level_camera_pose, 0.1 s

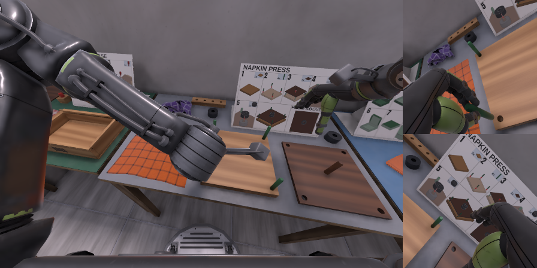R 332 275 319, -1 100 0, 1 0 100, 96, tips 15 -12 123, 21 106 124, 4 106 125, -13 107 122, -28 104 102. L 12 356 216, 1 100 0, 0 0 -100, 5, tips 15 -35 124, 24 -55 125, 6 -56 125, -10 -43 56, -22 -42 51. Base. Head 0 48. Camera 502, 0 74 67, 100 0 0
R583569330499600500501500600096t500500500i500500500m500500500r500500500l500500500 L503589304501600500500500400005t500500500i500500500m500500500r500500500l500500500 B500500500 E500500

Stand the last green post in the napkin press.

L503590304501600501500501400000t500489496i499504499m500507497
